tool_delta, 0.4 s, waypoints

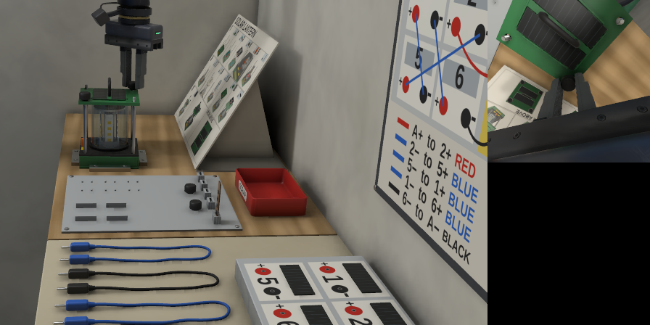R -206 328 1471, 0 100 0, -90 0 43, 21. Base. Camera 1283, 2 31 95, 100 -7 0

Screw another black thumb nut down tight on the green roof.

R500500500500500538515 B500500499
